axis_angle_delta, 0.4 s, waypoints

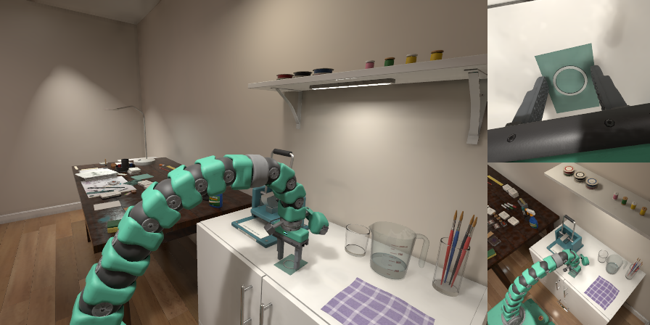R 584 -131 22, 0 0 -100, -9 100 0, 56. Camera 26 -599 498, 60 77 -21, 79 -61 2

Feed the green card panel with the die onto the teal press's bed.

position: 7.4 0.6 0.0; rotation: 0.10 -0.99 0.00 7.1; gripper: 1.2
